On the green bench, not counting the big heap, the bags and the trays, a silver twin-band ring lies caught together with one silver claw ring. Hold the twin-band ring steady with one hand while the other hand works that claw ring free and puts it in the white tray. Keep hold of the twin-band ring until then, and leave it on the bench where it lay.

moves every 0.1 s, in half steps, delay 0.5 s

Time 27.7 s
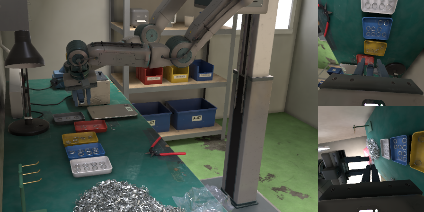C520 R431619586531534411498594535004e489568674 L432620581498594535405509470034e521568587

L502498501
L502498501500500500497
hold
hold
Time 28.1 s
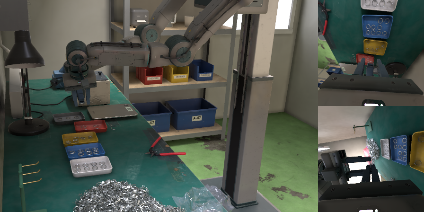C520 R431619586531534411498594535004e489568674 L432620583498594535405509470034e520567588

hold
L502496501500500500497
hold
L502496501500500500497
hold
L502498501499500502497
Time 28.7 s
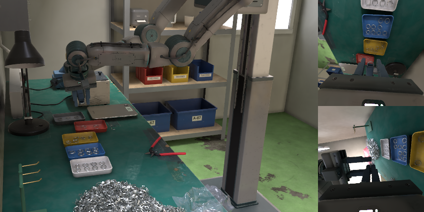C520 R431619586531534411498594535004e489568674 L431621583498594535405510470031e520567588

hold
L504498501500500500497
hold
hold
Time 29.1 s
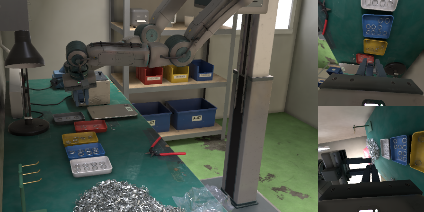C520 R431619586531534411498594535004e489568674 L431620583498594535405510470025e520567588

hold
hold
L502496501
hold
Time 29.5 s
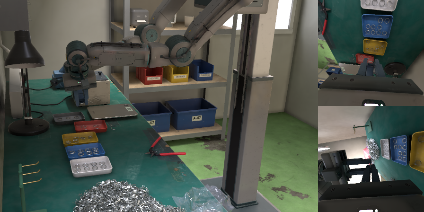C520 R431619586531534411498594535004e489568674 L431620583498594535405509470021e520568588

hold
R503496502501500503514
hold
hold
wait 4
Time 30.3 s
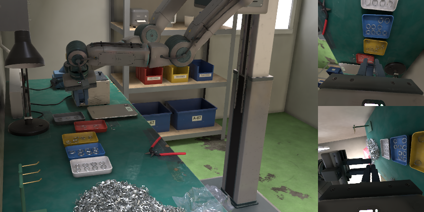C520 R431619586531534411498594535004e489568674 L431620583498594535405509470021e520567588

hold
R499494509 L506500492
R496490519 L510504482
R488482538 L518512464499506502500
R486478551499500497500 L526516452498512503500
R481472562 L538520441497524505500
